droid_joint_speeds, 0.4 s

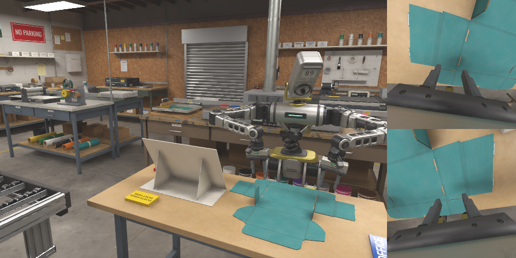R joints 86 46 -96 115 -95 76 -107, 394 -137 92, 2 13 -99, -8 -99 -14, 50. L joints 84 52 -93 108 -91 78 -129, 421 188 93, -1 -13 -99, -9 -99 13, 50. Torso joints 399. Base. Camera 1745 100 638, -89 -40 -23, -41 91 0

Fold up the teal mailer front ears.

[-0.21, 0.16, -0.27, 0.45, -0.47, -0.13, 0.37, 0.55, -0.20, 0.31, -0.23, 0.47, -0.41, -0.20, 0.24, 0.55, 0.005, 0.000, 0.000, 0.000]
